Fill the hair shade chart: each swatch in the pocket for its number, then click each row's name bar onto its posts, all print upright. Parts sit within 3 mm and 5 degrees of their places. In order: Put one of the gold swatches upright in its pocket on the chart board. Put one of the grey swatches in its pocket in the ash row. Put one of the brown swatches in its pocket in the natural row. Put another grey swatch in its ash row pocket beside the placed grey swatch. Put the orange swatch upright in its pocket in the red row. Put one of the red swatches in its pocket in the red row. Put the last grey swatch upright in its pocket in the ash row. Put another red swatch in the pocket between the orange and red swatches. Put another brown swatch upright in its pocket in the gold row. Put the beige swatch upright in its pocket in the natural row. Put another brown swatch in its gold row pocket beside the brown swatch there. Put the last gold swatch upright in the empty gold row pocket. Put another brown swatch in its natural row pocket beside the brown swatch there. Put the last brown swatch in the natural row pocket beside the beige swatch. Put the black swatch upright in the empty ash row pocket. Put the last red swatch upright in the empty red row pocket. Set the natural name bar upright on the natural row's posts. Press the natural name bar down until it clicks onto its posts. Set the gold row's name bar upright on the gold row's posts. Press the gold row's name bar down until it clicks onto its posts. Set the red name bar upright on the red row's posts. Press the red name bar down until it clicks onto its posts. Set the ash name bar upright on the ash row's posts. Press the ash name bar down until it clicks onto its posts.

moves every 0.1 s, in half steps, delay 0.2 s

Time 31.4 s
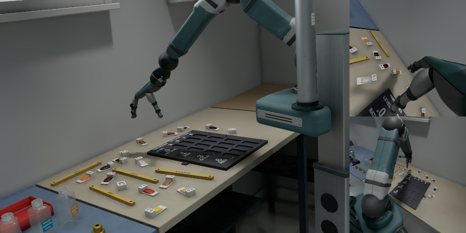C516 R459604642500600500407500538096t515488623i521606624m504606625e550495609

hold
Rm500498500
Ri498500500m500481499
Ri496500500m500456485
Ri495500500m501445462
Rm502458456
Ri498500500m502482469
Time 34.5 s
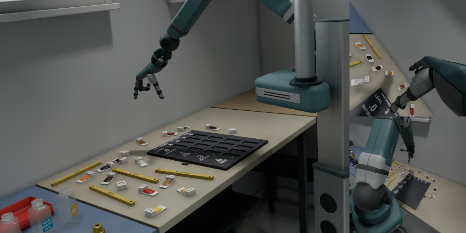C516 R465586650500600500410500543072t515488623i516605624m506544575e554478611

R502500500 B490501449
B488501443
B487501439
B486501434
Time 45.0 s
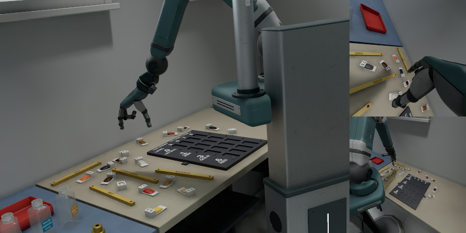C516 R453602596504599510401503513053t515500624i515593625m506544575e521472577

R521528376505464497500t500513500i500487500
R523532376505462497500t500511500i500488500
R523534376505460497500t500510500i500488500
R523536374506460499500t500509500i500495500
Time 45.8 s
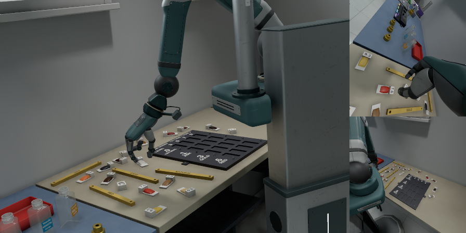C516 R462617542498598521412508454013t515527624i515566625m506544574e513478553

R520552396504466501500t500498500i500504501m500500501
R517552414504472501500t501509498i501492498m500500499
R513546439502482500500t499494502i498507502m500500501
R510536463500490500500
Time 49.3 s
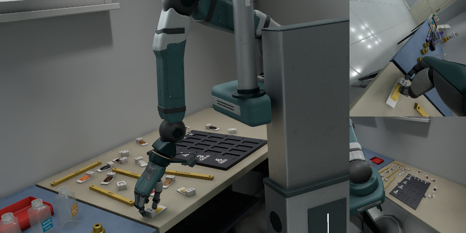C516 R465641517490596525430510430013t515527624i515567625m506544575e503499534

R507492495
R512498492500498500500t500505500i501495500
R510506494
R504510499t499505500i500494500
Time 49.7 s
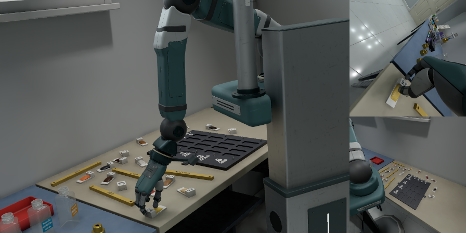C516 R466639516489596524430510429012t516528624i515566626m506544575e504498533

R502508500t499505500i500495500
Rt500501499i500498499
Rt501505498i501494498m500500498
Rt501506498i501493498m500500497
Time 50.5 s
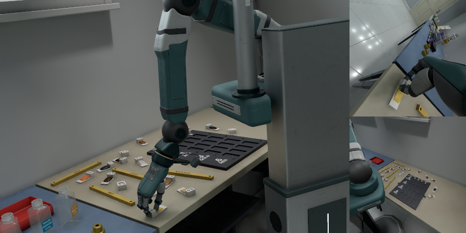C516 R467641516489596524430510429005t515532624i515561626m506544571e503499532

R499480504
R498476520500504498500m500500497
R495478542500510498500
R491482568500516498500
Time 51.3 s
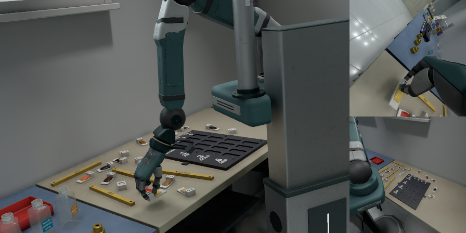C516 R465634536495596526419512442005t515532624i515561626m507544565e503492546

R511492629502532498500
R515494628502532498500
R521494629502532498500
R529496629502534498500
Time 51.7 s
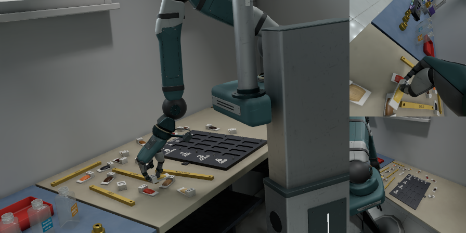C516 R468632566504596527407514465005t515532624i515561626m507544564e503489563

R536496626500534498500
R543498624501534496500
R547498625501534496500
R553498622502534498500
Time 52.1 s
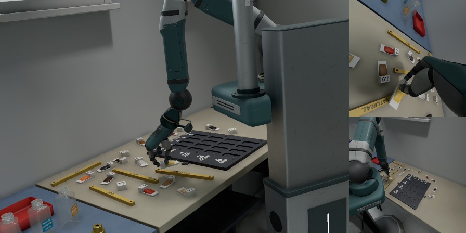C516 R477631592513596525402515490005t515532624i515561626m507544564e506488581

R563498618502534498500
R567500615501536496500
R572502612501536496500
R579502607500536498500
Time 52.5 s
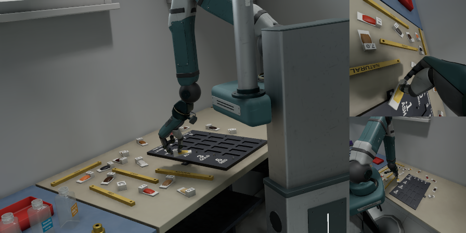C516 R488631613519596521402517513005t515532624i515561626m507544564e513487598

R584502604500536498500
R589502599501536496500
R594504594501536496500
R599506591500536498500
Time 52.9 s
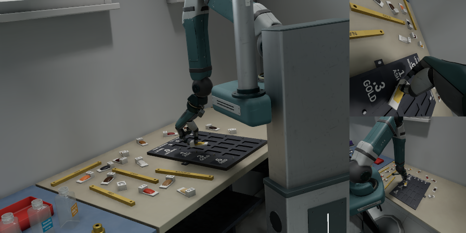C516 R508632637526596513411519542005t515532624i515561626m507544564e525487613

R599508583500534498500
R595508572498530498500
R583510559498526498500
R563512540500518498500
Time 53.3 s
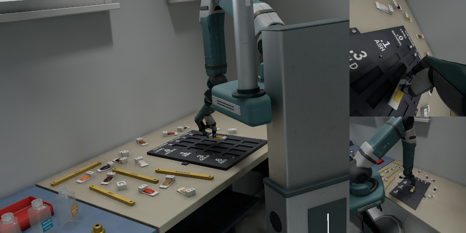C516 R527633652530595505425520562005t515532624i515561626m507544564e539489625

R545512526500512498500
R525508516
R511504506
hold
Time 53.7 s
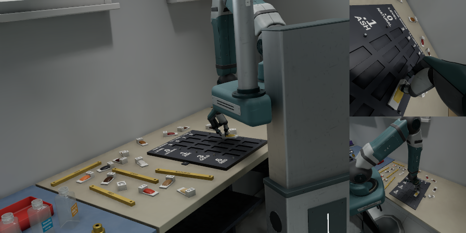C516 R535635657531595503430521568005t515532624i515561626m507544564e545491629

hold
R502502500502500500500
R505508497512496501500
R507512495518490500500
R505510497514492501500
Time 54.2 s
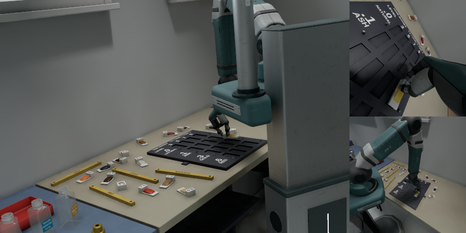C516 R536636657531595507429518568005t515532624i515561626m507544564e545492630

R502510498
R502506502502498498500
R503504505
R501502504
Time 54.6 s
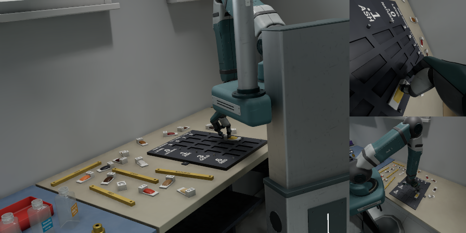C516 R537638657530594514426514566005t515532624i515561626m507544564e545495632

R497500503504498501500t500505499i501493498
R500500502513498505500
R505502497521498507500
R508500502518496502500
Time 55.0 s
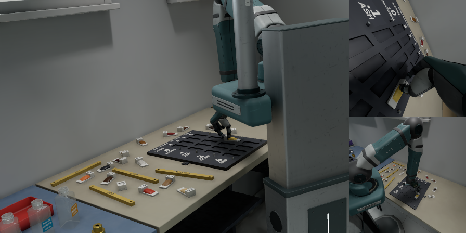C516 R536638658530594517425512565006t516531624i516560626m507544564e545497633

R511500506511494496500
R509502506
R505506503500500500500
R500510500498502502500
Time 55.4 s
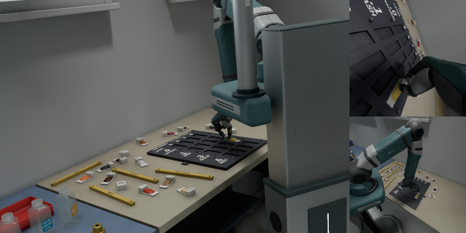C516 R538638658529592528423504564005t517532624i516561626m507544564e545499635

R495510497495504503500
R497508497
hold
hold
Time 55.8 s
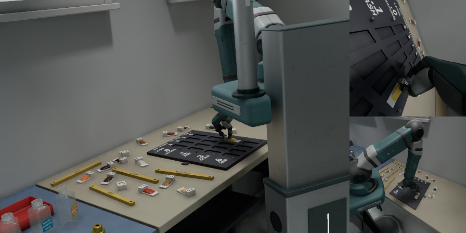C516 R537639658528593526424505565005t515532624i515561626m507544564e544500635

R500500500
hold
hold
hold
R500500500
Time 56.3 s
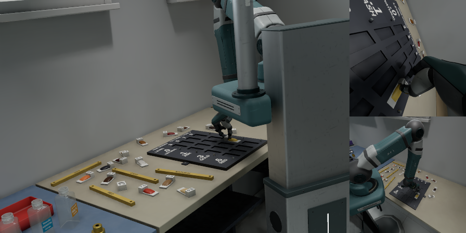C516 R537639658528593526424505565005t515532624i515561626m507544564e544499635

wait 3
Rt500504499i501495498
R500502500t500501500i500499500
R500504500t500499500i500501500
R500504500t500496500i500503500
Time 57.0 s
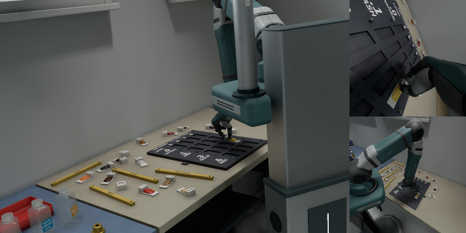C516 R537639657528593526424505565006t515532624i515562626m507544564e544500635

Rt500495500i500504500
Rt500496500
Rt500496500
Rt500496501
R500500500
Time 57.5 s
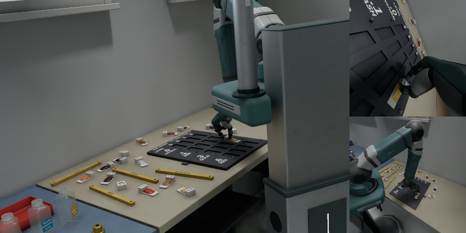C516 R537639658528593525424505565010t515529623i515566626m507544564e544500635

R500488500t501496501
R500478500
R499474504498492491500t500501500i499501500m500499503
R498480510492480482500i500501500m500499505
R499484516488468471500m500500504
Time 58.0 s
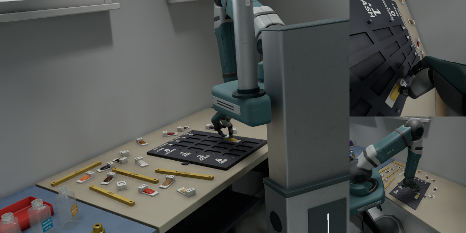C516 R537635658529592526423507563014t516526624i515566626m507544565e545495632

R500488520483456464500m500500502
R499492524480446459500m500500502
R500494527476440458500m500500502
R504496528474438462500m500500502
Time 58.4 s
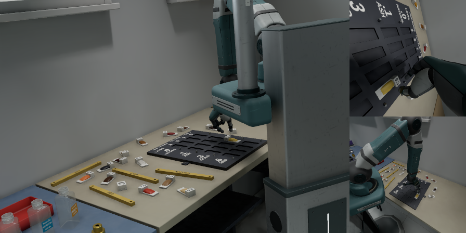C516 R538633661543587526413531540012t515527624i515567626m507543569e546489628

R506496528473436465500m500500502
R508498528470434469500m500500502
R509498526467432474500m500500502
R510498529465432480500m500500502
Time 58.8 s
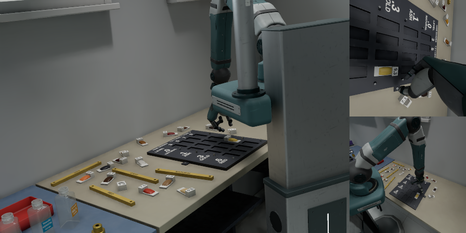C516 R539632669551579534421559482012t515527624i515567626m507543572e546491629

R512500529465432484500
R514502532461432490500m499501502
R515502534458432495500
R515504534455434500500
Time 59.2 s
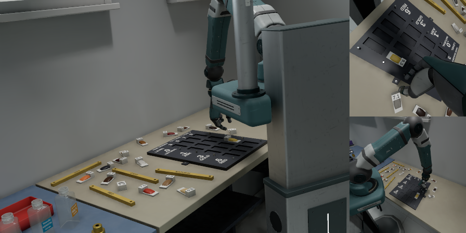C516 R541632676542583537452555432012t515527624i515567626m507543574e546498634

R515506534456440507500
R514508532459446512500
R511508527464456513500
R506512518473468513500
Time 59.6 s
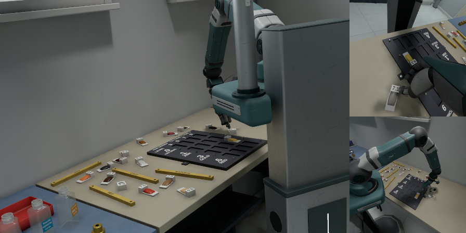C516 R544633683523595522489525404013t515527624i516567626m506544574e549512642

R503512513482478508500
R501510506491490504500
R498506502
R498502500500500500500
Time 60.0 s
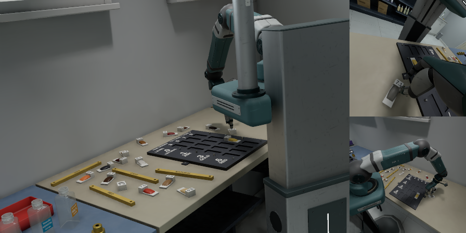C516 R545635685513599511505510401013t515527624i516567626m506544574e550522645

hold
hold
R500500500
hold
hold
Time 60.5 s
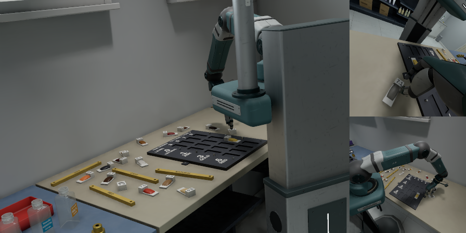C516 R545636685513599511506510401013t515527624i516567626m506544574e550522645

R500512502
R499524504t500505500i500494500
R499524504
R500518502i500493500
R500510500t500504500i501493500
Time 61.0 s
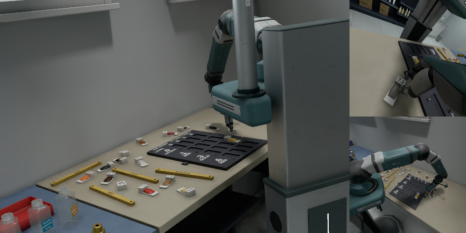C516 R545640686513599510506510401007t515531624i516562626m506544574e550526646

Rt500502500i500496499m500500499
Rt501507498i501493497m500500497
hold
Rt500510498i501492498m500500497
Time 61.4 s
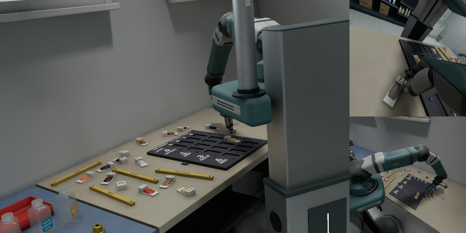C516 R545641686513599511506510401006t515531624i516560625m506544572e550527646

Rt500509498m500500497
hold
R500492500m500500497
R498482500502500500500
R493476494507506495500t501508498i502491497m500500497
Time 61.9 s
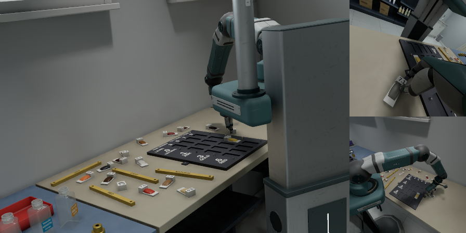C516 R545641686513599511506510401005t515532625i515560626m506544570e550526646

R486474489514518491500
R477478483524530485500m500500497
R468482477530542482500
R465486472536554483500
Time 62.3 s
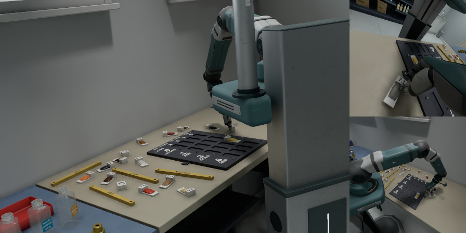C516 R542635684521596519494521402005t515531625i516560626m506544566e547517643

R463490472540560486500
R463492474539564492500
R464494476538568496500
R468496477535570501500
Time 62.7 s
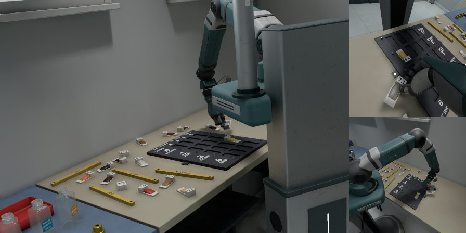C516 R534632678543585531458549424005t515531625i516560626m506544565e542505636

R468498477531570507500
R470498479530570513500
R470498479527570516500
R472498480524570520500
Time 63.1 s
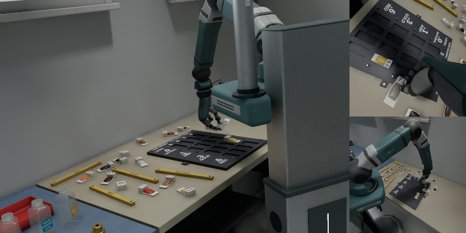C516 R528632674554580526429560463005t515531625i516560626m506544565e539497631

R472498480523570525500
R472500480520568529500
R474502480518566532500
R476502480514560532500
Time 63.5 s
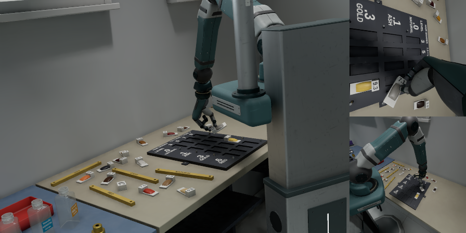C516 R521632668549586511414546523005t515531625i516560626m506544565e538492627

R481504484510550529500
R486506487507538524500t502509498i500492498
R490506490504524517500
R495506495502514509500
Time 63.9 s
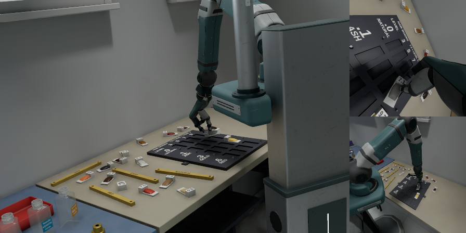C516 R517633665534594503421526556005t515531625i516560626m506544565e537491626

R498506498501506504500
hold
hold
hold
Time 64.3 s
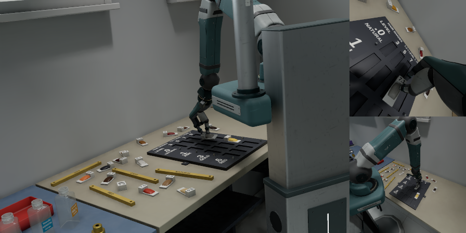C516 R515634664528596502426520564005t516532625i515561626m506544565e537492626

R498504500506494499500
R496510499512488501500
R498514500
R500514500504498501500
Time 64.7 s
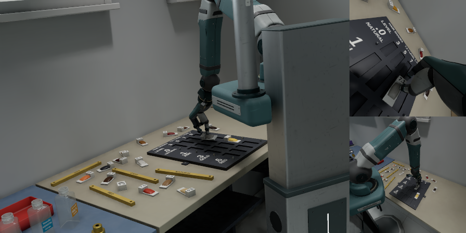C516 R515635664527596507423517561005t516532625i515561626m506544565e536493626

R498508502
R496502501503500503500
R498500498511500506500
R503500495516500510500
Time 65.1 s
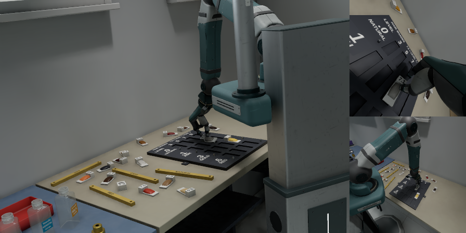C516 R514637664526596510422515561005t516532625i515560626m506544565e535495627

R502500492510502508500
R498502491499506506500
R497504493
R500506498500500500500
